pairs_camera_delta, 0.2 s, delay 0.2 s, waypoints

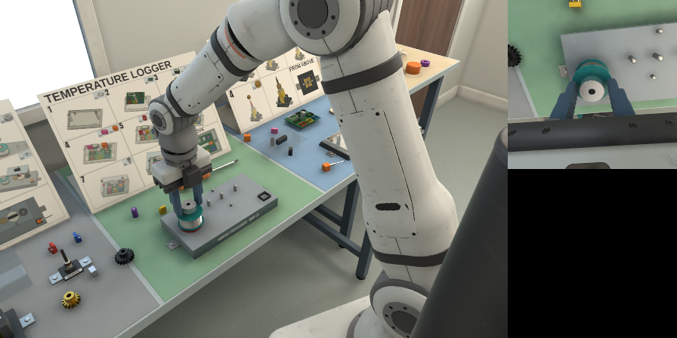R -142 75 820, 1 80 61, 75 -41 52, 41. Camera 644, -1 -80 -60

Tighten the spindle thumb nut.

position x=+0 y=+0 z=+0 rotation rx=+0.2 ry=+0.5 rz=+0.5 grip=-40
